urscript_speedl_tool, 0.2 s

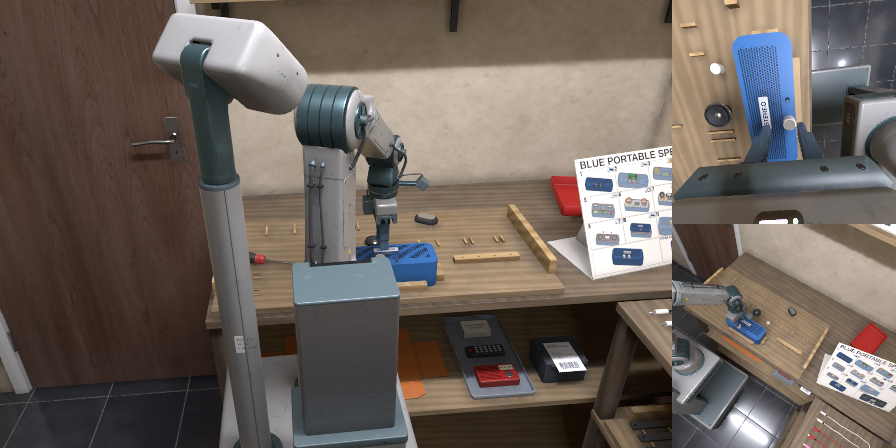R 92 673 1112, 0 100 0, 8 0 -100, 37. Base. Camera 820, -1 49 87, 100 2 0

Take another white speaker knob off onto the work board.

speedl(in_tool([-0.016, 0.028, 0.107, 0.00, 0.00, 0.00]), a=5)
rq_move(169)
set_base([0.000, 0.000, 0.00])
